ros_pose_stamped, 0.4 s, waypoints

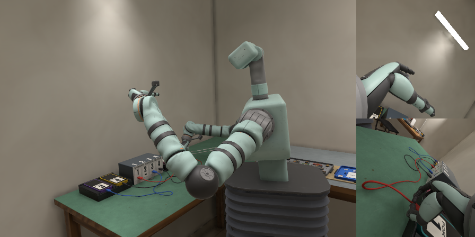R 473 -349 37, -5 2 -100, 40 92 0, 0, tips 16 28 90, 18 41 91, 5 37 55. L 452 215 496, -7 -100 5, -98 6 -21, 61, tips 13 11 103, 13 -89 104, 5 -37 63. Base. Camera 27 1182 566, 29 -94 -17, -96 -29 -5
right_pose: {position: {x: 0.4726, y: -0.3494, z: 0.0366}, orientation: {x: -0.205, y: -0.978, z: -0.004, w: 0.025}}
right_gripper: {position: 0.0000}
right_thumb: {thumb_x: 0.0162, thumb_y: 0.0280, thumb_z: 0.0904}
right_index: {index_x: 0.0179, index_y: 0.0409, index_z: 0.0913}
right_middle: {middle_x: 0.0054, middle_y: 0.0371, middle_z: 0.0550}
left_pose: {position: {x: 0.4521, y: 0.2146, z: 0.4961}, orientation: {x: 0.415, y: -0.551, z: 0.546, w: 0.476}}
left_gripper: {position: 0.0608}
left_thumb: {thumb_x: 0.0127, thumb_y: 0.0106, thumb_z: 0.1032}
left_index: {index_x: 0.0131, index_y: -0.0888, index_z: 0.1039}
left_middle: {middle_x: 0.0049, middle_y: -0.0368, middle_z: 0.0628}
base: {forward: 0.0000, left: 0.0000, turn_left: 0.000}

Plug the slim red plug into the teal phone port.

right_pose: {position: {x: 0.4742, y: -0.3528, z: 0.0363}, orientation: {x: -0.204, y: -0.979, z: -0.003, w: 0.025}}
right_thumb: {thumb_x: 0.0172, thumb_y: 0.0460, thumb_z: 0.0804}
right_index: {index_x: 0.0204, index_y: 0.0250, index_z: 0.0784}
right_middle: {middle_x: 0.0054, middle_y: 0.0381, middle_z: 0.0530}
left_pose: {position: {x: 0.4528, y: 0.2148, z: 0.4958}, orientation: {x: 0.417, y: -0.550, z: 0.546, w: 0.475}}
left_gripper: {position: 0.0605}
left_thumb: {thumb_x: 0.0127, thumb_y: 0.0103, thumb_z: 0.1033}
left_index: {index_x: 0.0138, index_y: -0.0890, index_z: 0.1043}
left_middle: {middle_x: 0.0048, middle_y: -0.0362, middle_z: 0.0633}
base: {forward: -0.0001, left: 0.0000, turn_left: 0.000}
